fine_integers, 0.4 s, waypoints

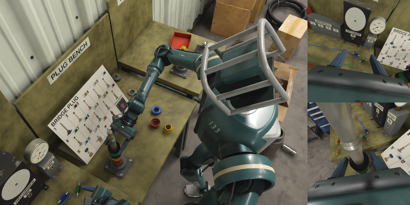R 497 -45 205, 52 63 -58, 78 -63 2, 68. L 601 194 280, 80 -37 -46, -42 -91 1, 69. Base. Camera 324 502 1299, -1 -58 -81, -100 3 -1
49705,-4527,20478,-22495,-10823,-11729,6780,60134,19431,27993,24481,-5311,14853,6929,0,0,0

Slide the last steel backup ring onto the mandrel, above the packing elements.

47884,-6814,20852,-22503,-10830,-11722,6780,60135,19435,27941,24483,-5309,14849,6929,0,-10,-3
